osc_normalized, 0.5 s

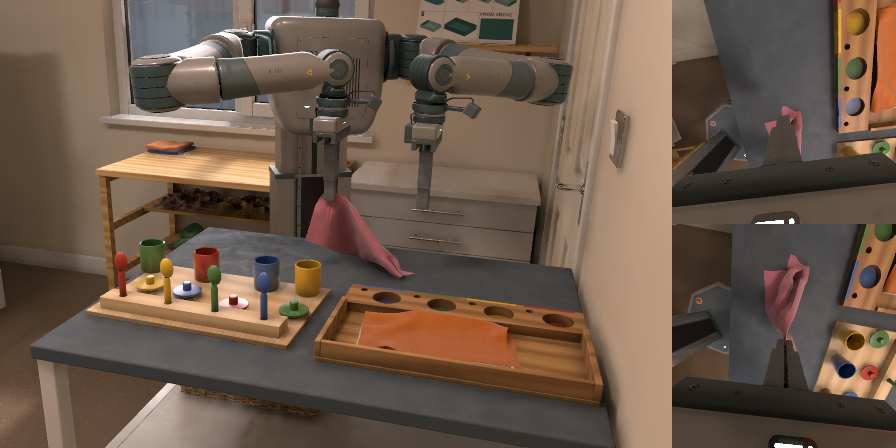R 495 -91 160, 0 0 -100, 88 -48 0, 2. L 584 80 159, 0 0 -100, 87 -49 0, 0. Base. Camera 1738 -414 505, -92 25 -30, 25 97 3

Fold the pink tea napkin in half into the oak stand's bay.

[0.000, 0.000, 0.000, 0.000, 0.000, 0.000, 0.92, 0.000, 0.000, 0.000, 0.000, 0.000, 0.000, 1.00, 0.000, 0.000, 0.000]
